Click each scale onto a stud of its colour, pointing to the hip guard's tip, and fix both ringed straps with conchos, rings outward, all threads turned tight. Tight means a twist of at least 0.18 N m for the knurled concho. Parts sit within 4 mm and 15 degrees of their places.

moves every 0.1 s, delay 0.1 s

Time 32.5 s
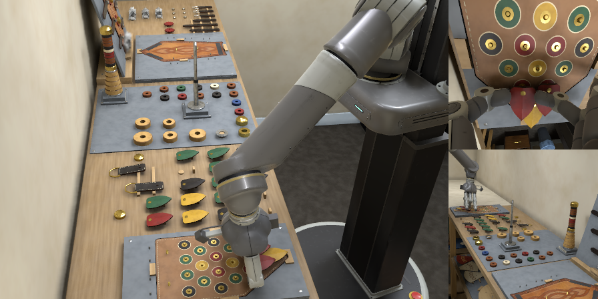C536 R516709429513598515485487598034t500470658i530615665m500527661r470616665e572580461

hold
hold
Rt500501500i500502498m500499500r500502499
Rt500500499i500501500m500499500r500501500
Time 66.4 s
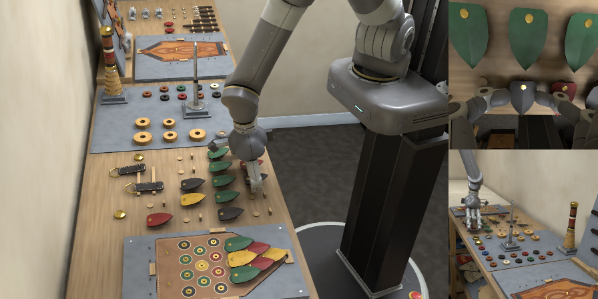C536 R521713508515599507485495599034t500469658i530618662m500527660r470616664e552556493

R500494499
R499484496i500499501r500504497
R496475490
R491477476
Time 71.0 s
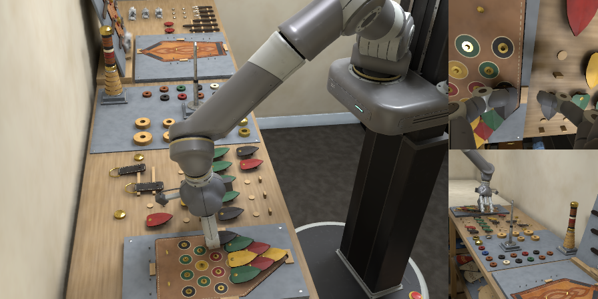C536 R494709456514598513485489598038t500469655i530624657m500531660r470621661e556578470

R500519502t500498504r500503497
R499519504
R499518505503500500500t500495509
Rt500493510r500503497
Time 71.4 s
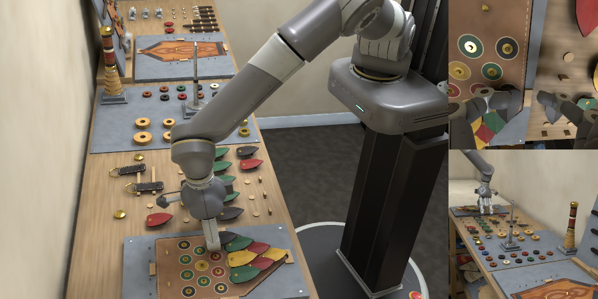C536 R495711455513599511484491598035t500472651i530624657m500531660r470620662e555578470

Rt500492512
Rt500490512r500503497
R499510506t500489513r500506494
R499497506t500488514
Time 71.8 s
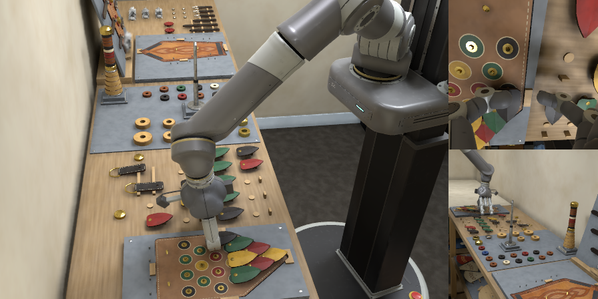C536 R494710455513599510484492598037t500471654i530624657m500531660r470618663e555577471

R501488510t500488512
R506483517
R512484529502500500500
R515490542t500504495r500506495
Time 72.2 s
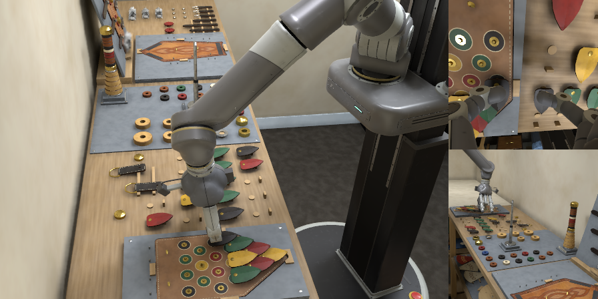C536 R497704463513598513484489598048t500460666i530624657m500531660r470619662e559570474

R517497549500500500500t500507493
R518500551499500499500t500507493r500504497
R518500552498501499500r500502498
R517500552
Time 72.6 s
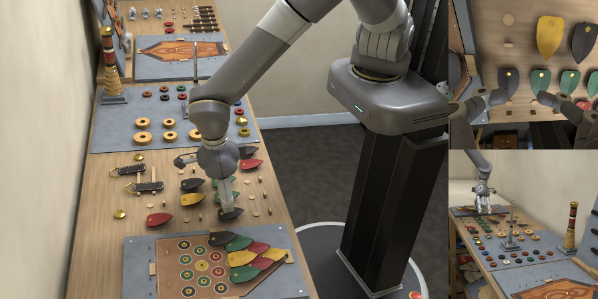C536 R504703485514598511485491598041t500467659i530624657m500531660r470623658e559560483

R517500551499500500500
R518500551499500499500r500501499
R518500551499500499500
R517500551499500500500
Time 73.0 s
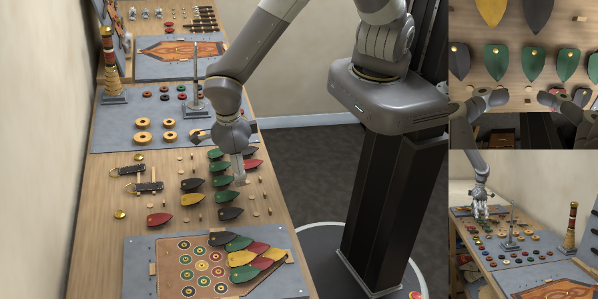C536 R512703508514599509485494599040t500467658i530624657m500531660r470624657e556552494

R516501546499501500500
R513503536499501499500
R508503523
R503502510500500500500
